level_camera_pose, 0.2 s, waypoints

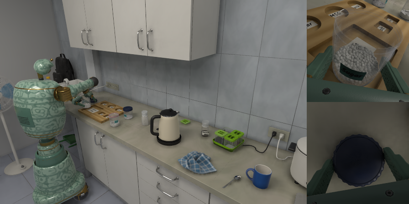R -693 788 2097, 32 88 34, 74 -1 -67, 86. L -694 747 1871, 90 38 -20, -21 0 -98, 78. Base. Camera 818, -1 37 93, 100 3 0
R327697774532588534574499433086 L327687718590538480479500402078 B500500500

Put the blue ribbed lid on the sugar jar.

R327699774532589534574499433099 L327687718590538481479500402067
